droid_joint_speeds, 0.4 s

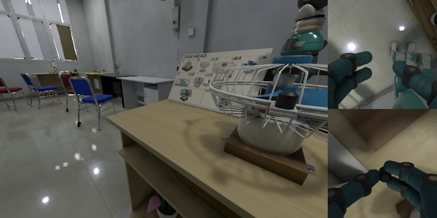R joints 122 92 -103 84 -73 80 11, 530 -465 140, 0 -1 -100, -100 -6 0, 5, tips 0 -11 145, 12 10 147, -12 12 146. L joints 121 94 -58 127 -57 104 -22, 351 254 294, 0 0 -100, 1 -100 0, 25, tips 0 22 145, 12 -21 146, -12 -21 146. Torso joints 388. Base. Camera 188 -11 197, 93 -11 -34, -12 -99 0

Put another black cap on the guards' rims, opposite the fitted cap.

[0.31, 0.14, 0.26, 0.52, 0.00, 0.43, -1.34, 1.00, 0.000, 0.000, 0.000, 0.000, 0.000, 0.000, 0.000, 0.000, 0.000, 0.00, 0.00, 0.00, 0.00, 0.00, 0.00, 0.00, 0.80, 0.000, 0.000, 0.000, 0.000, 0.000, 0.000, 0.000, 0.000, 0.000, 0.001, 0.000, 0.000, 0.000]
